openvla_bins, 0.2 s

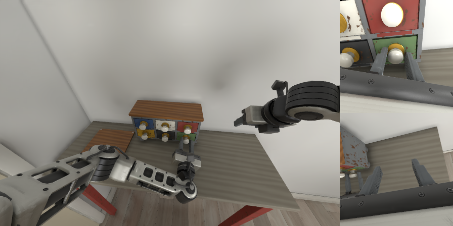R 282 40 420, 7 30 95, 99 7 -9, 62. L 78 137 553, 12 -61 78, 94 32 11, 36. Base. Camera 527, 0 -79 -62

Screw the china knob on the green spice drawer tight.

128 128 128 128 128 128 145 128 128 128 119 180 61 84 128 128 128
